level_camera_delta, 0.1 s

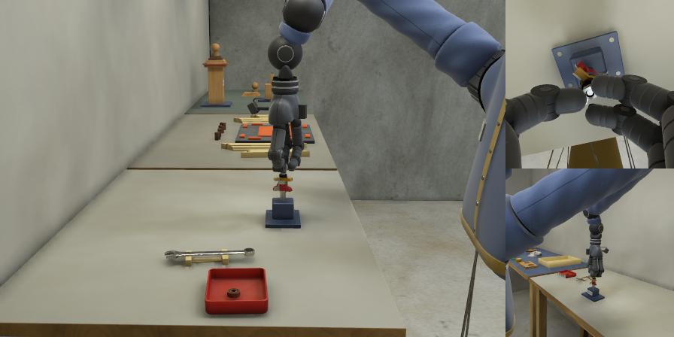R 71 318 1306, 0 100 0, 35 0 94, 1, tips 0 -15 159, 15 10 160, -15 7 159. Base. Camera 440, 0 23 97, 100 1 0

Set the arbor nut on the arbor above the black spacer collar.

R500501498500547501499t500504498i500496498m500500500 B500500500
